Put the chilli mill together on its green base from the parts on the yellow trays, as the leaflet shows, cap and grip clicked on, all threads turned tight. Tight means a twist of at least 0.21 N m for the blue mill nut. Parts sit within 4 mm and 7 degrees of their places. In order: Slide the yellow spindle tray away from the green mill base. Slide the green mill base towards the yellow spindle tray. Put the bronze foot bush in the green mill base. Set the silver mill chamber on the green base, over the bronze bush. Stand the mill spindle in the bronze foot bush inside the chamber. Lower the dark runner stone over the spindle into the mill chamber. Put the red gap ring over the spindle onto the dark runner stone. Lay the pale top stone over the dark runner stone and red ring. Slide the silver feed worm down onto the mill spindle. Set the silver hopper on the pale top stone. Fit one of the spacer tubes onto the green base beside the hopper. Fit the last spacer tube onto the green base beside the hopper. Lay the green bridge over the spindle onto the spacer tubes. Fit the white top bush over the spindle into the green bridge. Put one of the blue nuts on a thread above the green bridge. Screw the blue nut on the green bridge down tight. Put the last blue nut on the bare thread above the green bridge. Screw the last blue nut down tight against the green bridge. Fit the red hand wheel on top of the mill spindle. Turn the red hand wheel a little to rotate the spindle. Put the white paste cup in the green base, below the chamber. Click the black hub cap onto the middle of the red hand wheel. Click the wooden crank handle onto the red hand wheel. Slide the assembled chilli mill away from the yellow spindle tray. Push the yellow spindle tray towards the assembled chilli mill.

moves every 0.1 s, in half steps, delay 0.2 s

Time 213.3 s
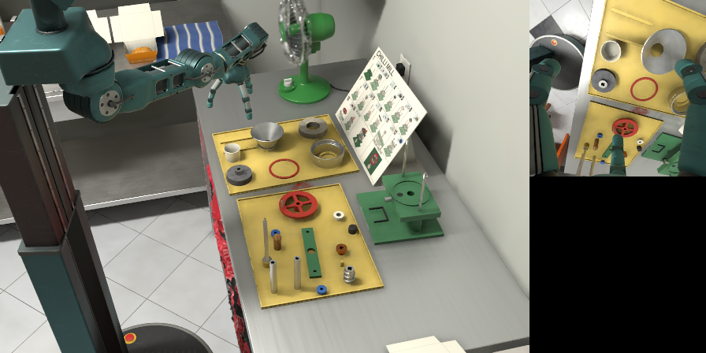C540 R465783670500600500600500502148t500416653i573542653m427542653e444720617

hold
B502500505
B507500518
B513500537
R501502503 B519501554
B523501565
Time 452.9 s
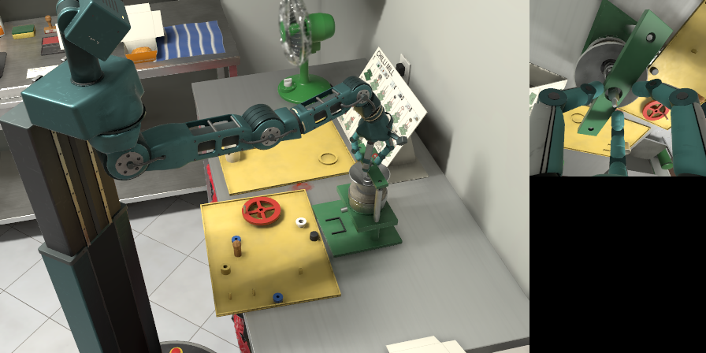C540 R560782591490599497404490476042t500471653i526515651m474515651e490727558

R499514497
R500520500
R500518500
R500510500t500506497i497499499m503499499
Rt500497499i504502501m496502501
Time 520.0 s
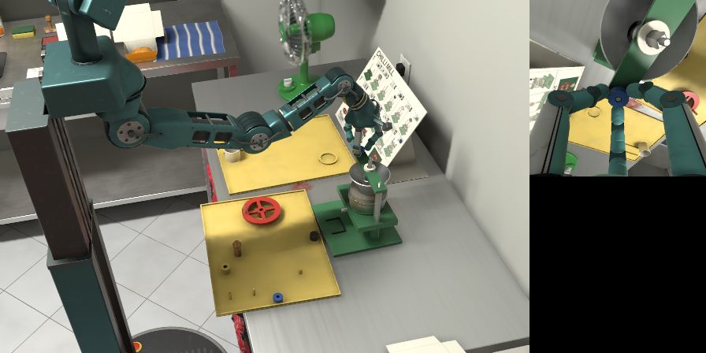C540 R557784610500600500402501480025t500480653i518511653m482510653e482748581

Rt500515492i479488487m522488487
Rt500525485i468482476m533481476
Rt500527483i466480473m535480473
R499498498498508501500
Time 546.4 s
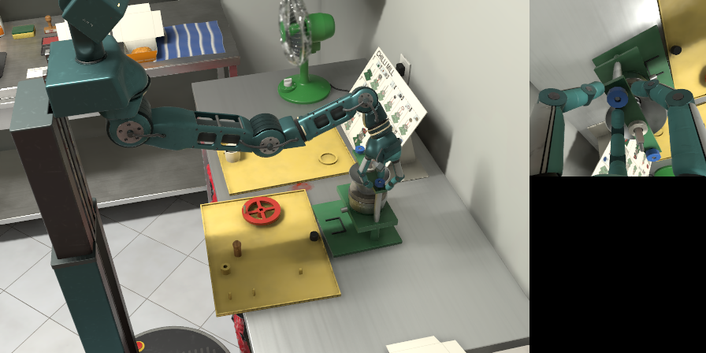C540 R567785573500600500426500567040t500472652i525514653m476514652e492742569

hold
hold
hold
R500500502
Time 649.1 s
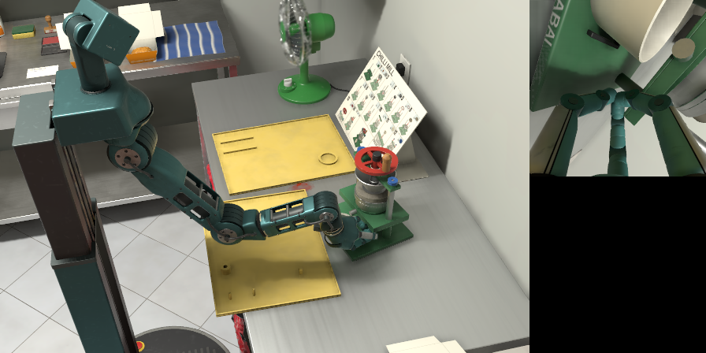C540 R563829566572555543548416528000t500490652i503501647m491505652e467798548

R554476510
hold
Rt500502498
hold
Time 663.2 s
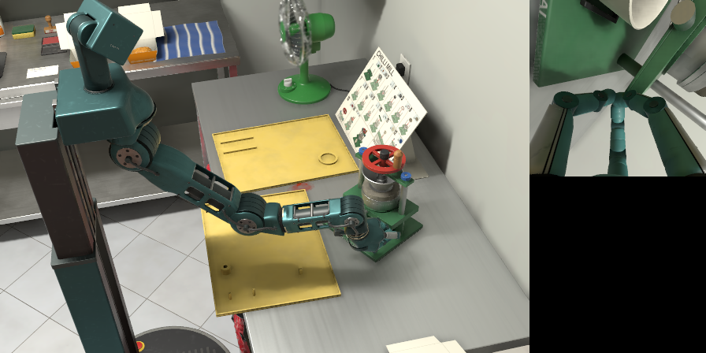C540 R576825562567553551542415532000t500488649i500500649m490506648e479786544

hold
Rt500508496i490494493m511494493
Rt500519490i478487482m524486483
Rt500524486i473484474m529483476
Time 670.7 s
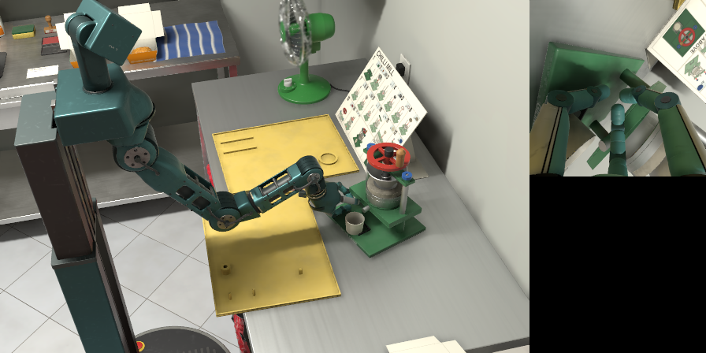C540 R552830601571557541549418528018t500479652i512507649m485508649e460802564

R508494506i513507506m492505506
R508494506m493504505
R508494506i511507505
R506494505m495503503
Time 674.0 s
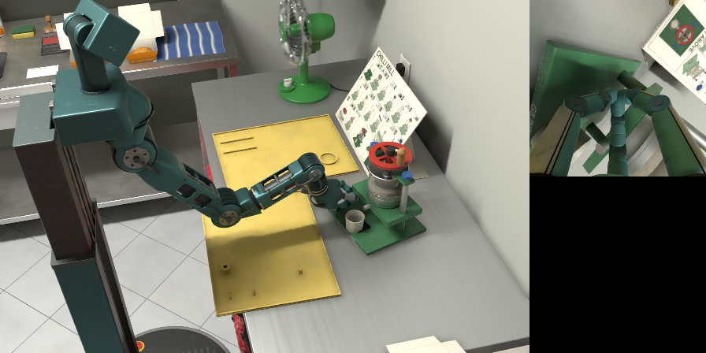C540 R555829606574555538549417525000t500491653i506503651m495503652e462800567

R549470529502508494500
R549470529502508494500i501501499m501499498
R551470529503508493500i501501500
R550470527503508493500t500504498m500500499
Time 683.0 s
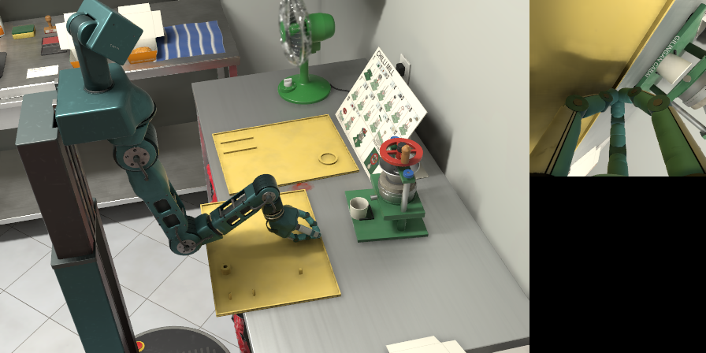C540 R523837575576563515562422512000t500493653i507504653m493504653e432815555

R520502504
R526500506m504497497
R533500506
R546500509t500506497i493496496m507496496
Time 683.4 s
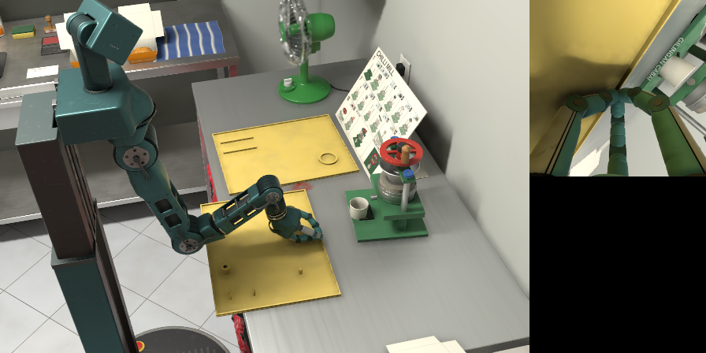C540 R526838575576564515562423512000t500493652i507504653m493504653e435814555

R554500510m507496496
R556500510
R556500510t500503498i497498498m504498498
R554500510
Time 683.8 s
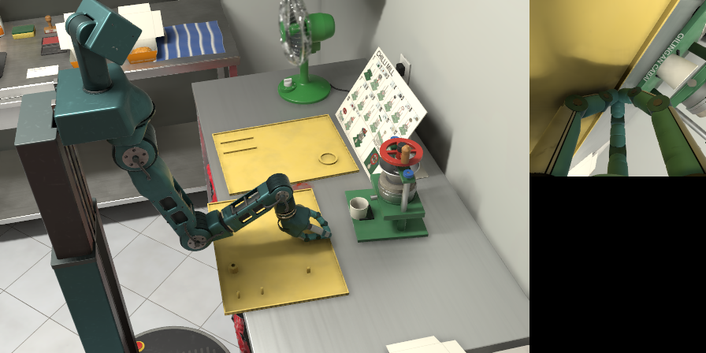C540 R534838577576564515563423512000t500493652i507504652m493504652e443812557

R554500510
R549500509
R541500507t500506497i494496496m507496496
R529500505
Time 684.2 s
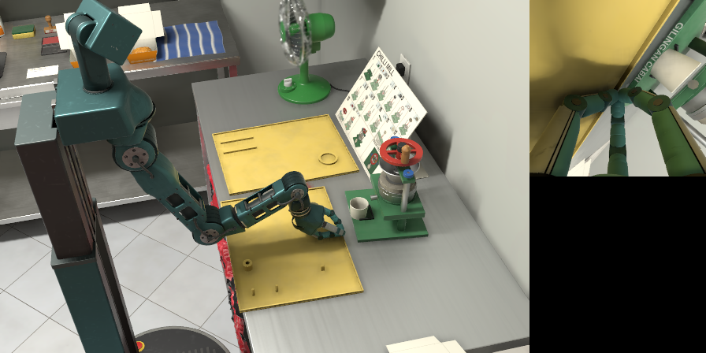C540 R544838579576564515563423512000t500493652i507504652m493504652e452808559

R520498504
R509496502t500503499i497498498m504498498
R493494499
R483482496501500496500
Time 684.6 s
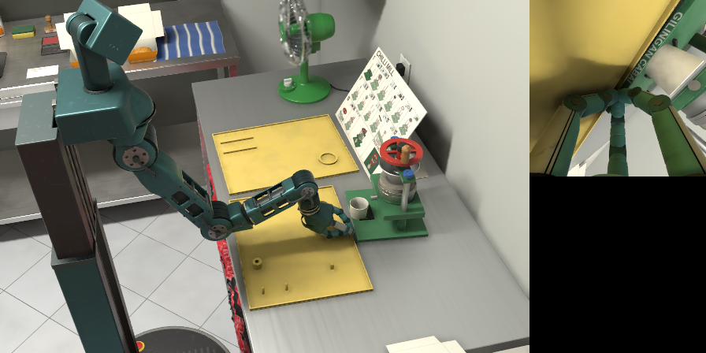C540 R549838580575564515563423512000t500493652i507504652m493504652e455806560

R475466495502500491500
R475452495502500488500
R480450496502500488500
R487464497502500491500t500503498
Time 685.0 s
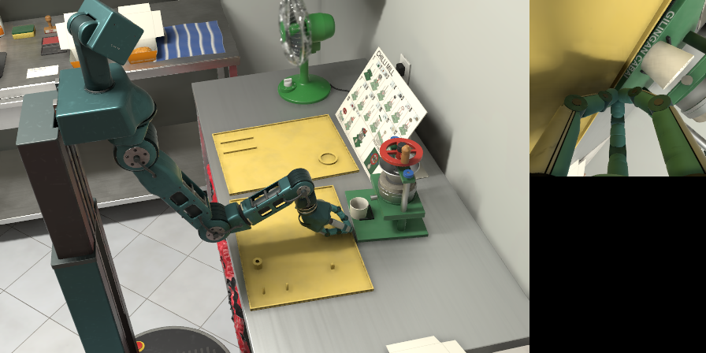C540 R545832579578561515559420512000t500492652i507504652m493504652e450809559

R496484499
hold
hold
hold
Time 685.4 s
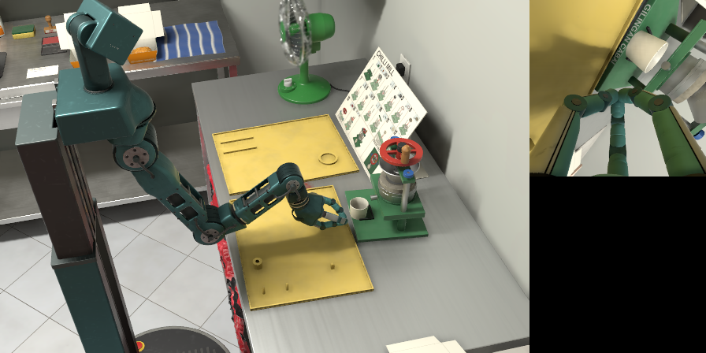C540 R543826579581556516555417511000t500492652i507504652m493504652e449809558

hold
R499506520499504504500
R500512541499506507500
R502516555498508509500
R501518560498510512500
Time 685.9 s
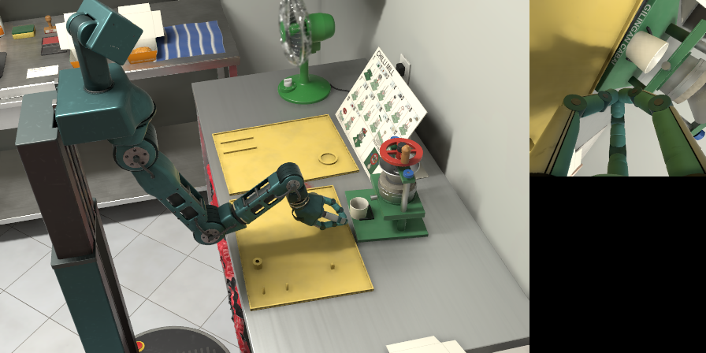C540 R543827581580558514557419510000t500492652i507504652m493504652e450809560

R501518560498510512500
R503516554498508512500m503498498
R509516536i496498498
R515514517500502503500
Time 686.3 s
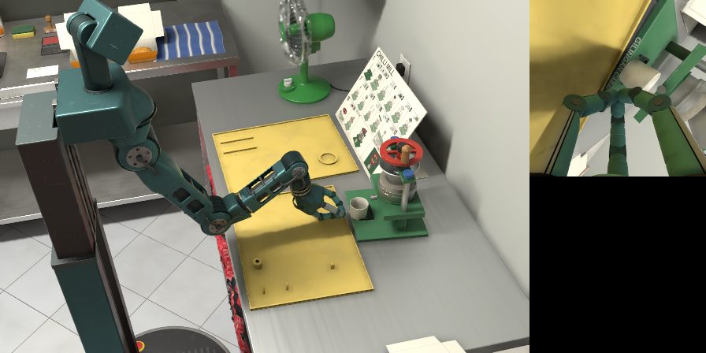C540 R543831593576564508564423507000t500492652i507504652m493504652e454805567

R516512505
R516508503
R512504502
R509500502
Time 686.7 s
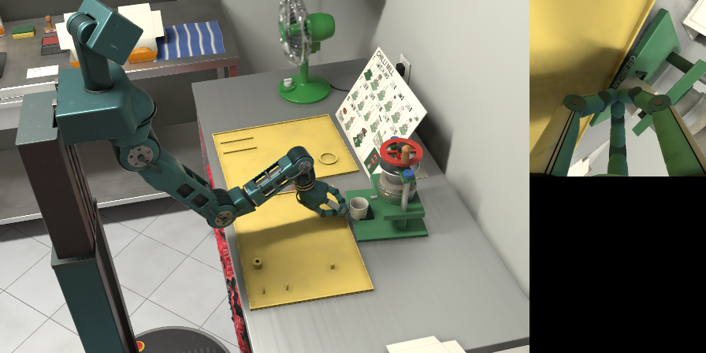C540 R546834596575566507565425506000t500492652i507504652m493504652e457803569

R509500502
R509500502m504498498
R509500502
R509500502
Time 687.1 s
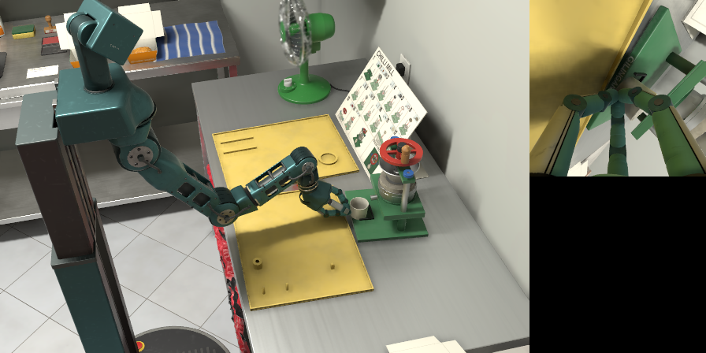C540 R548834597575566507565425506000t500492652i507504652m493504652e458802569

R510498500
R507500501
R504500501
R500500500
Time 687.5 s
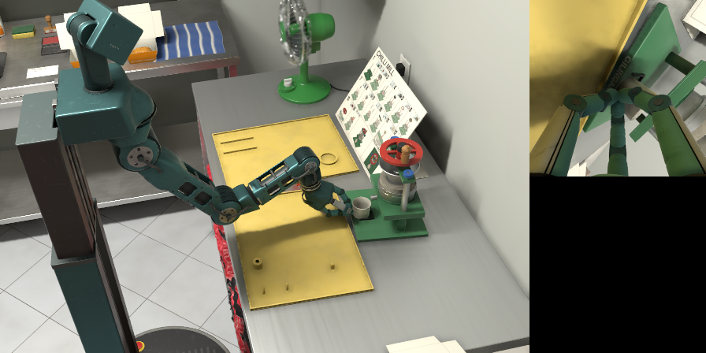C540 R550834597575566507565425506000t500492652i507504652m493504652e460801570

R493498499
R484498497
R477490497500500497500
R471482497499500494500
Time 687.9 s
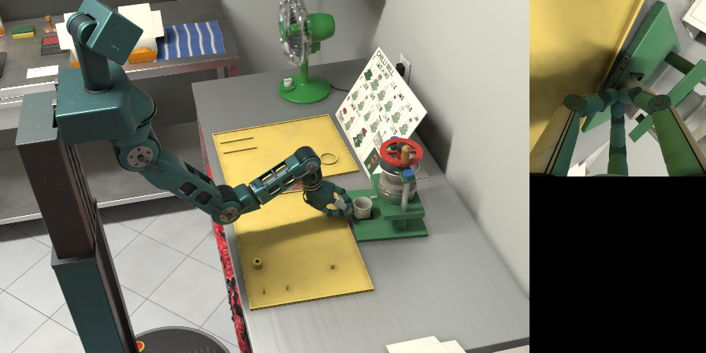C540 R549834597575566507565425506000t500492652i507504652m493504652e459802569

R468476498501500493500
R468474498501500493500
R480484496
R491494498
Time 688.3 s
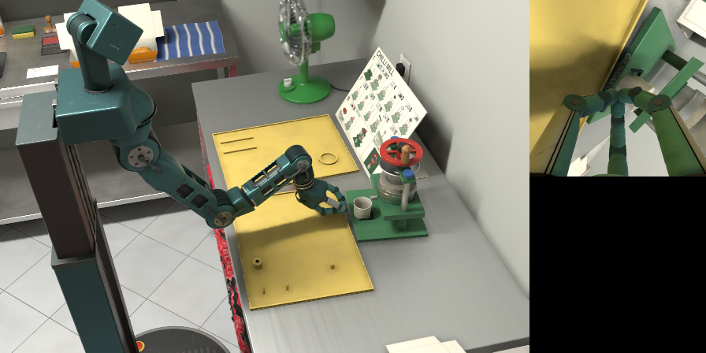C540 R544830597578563507562422506000t500492652i507504652m493504652e453805568

R500500500
hold
hold
hold
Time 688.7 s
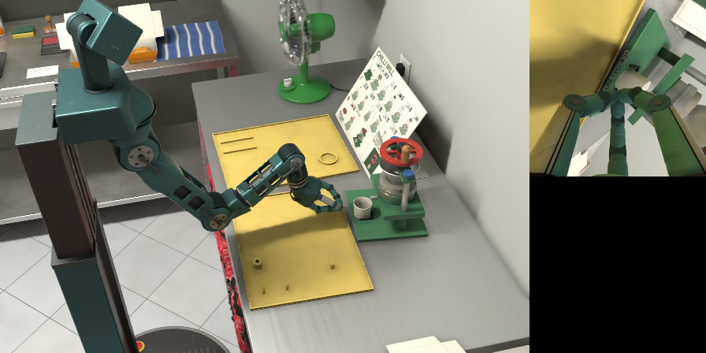C540 R542829596578562507562421506000t500492652i507504652m493504652e452806568

R500496500
R500488500e500488500
R500476500e500476500
R500464500e500464500
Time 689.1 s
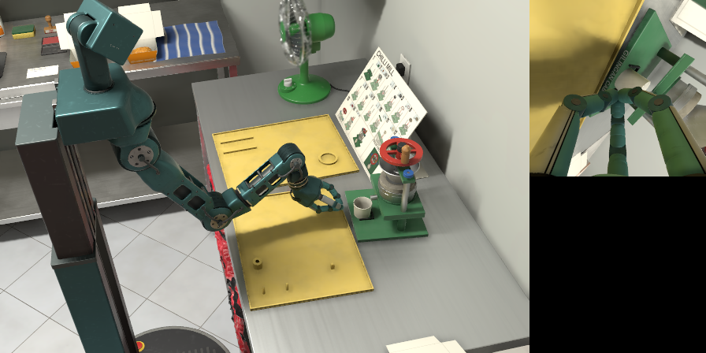C540 R542828596578562507561421506000t500492652i507504652m493504652e453805568

R500456500e502458501
R500444500e504454501
R500448500e503454500
R500456500e500456500
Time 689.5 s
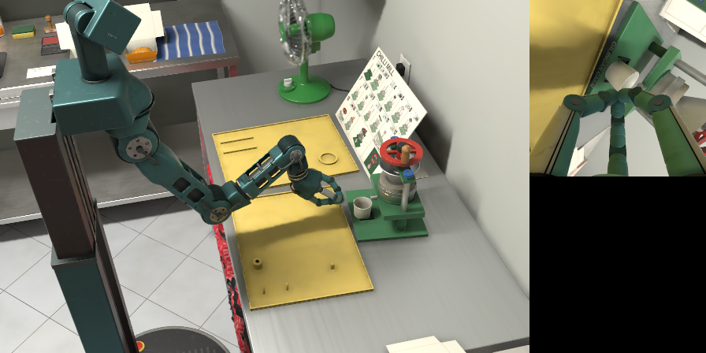C540 R542819596578562507561421506000t500492652i507504652m493504652e453797568

R500460500t500504499e498456499
R500458500e498456499
R500456500e500456500
R500456500e500456500
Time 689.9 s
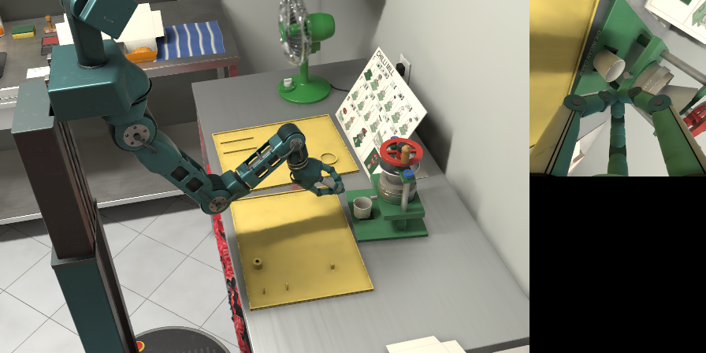C540 R542809596578562507561421506000t500493652i507504652m493504652e453788568

R500454500t500503498e500456500
R500454500e500456500
R500458500e500458500
R500460500e498458499
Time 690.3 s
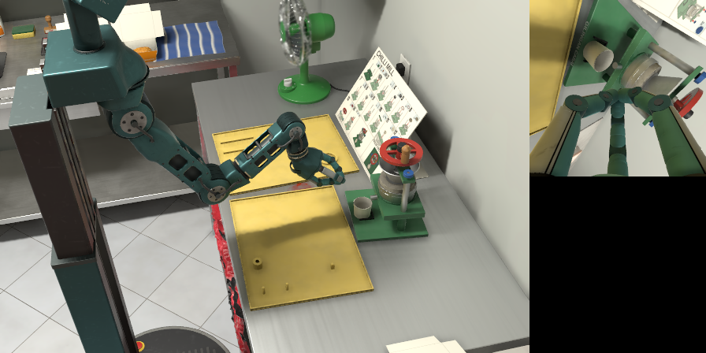C540 R542800596578562507561421506000t500493652i507504652m493504652e453779568

R500458500e500456500
R498456499e500456500
R500456500e500456500
R500460500e498458499
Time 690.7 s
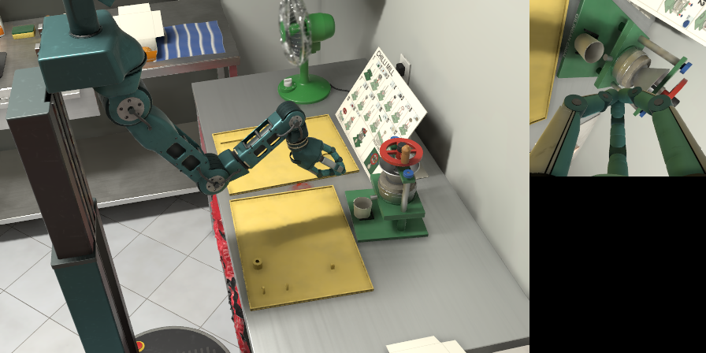C540 R542791596578562507561421506000t500493652i507504652m493504652e453770568

R500470500e497460497
R498484499e497476497
hold
R500500500
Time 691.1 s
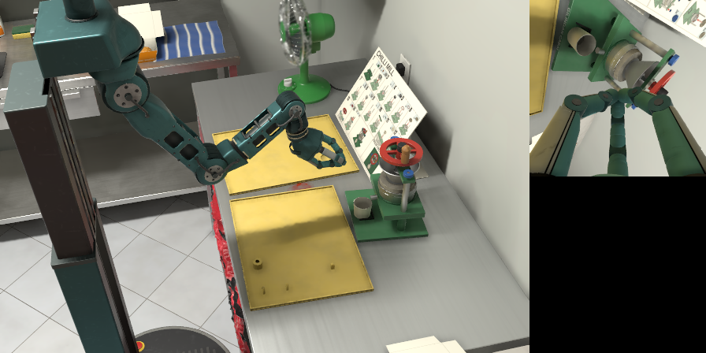C540 R542785596578562507561421506000t500493652i507504652m493504652e452762568

hold
hold
hold
R520488491
R543478478
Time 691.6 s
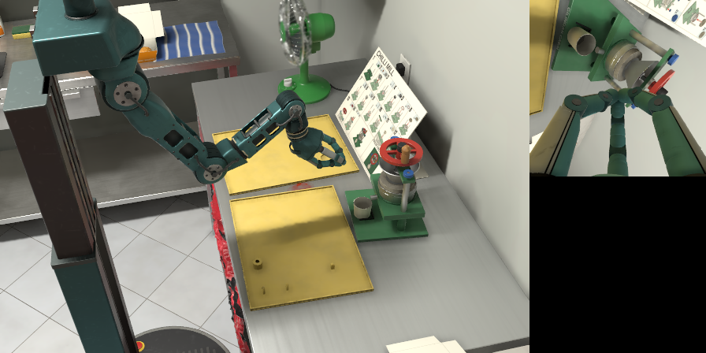C540 R542785596578562507562421506000t500493652i507504652m493504652e452762568

R566468469
R579462463
R586460464
R582466469
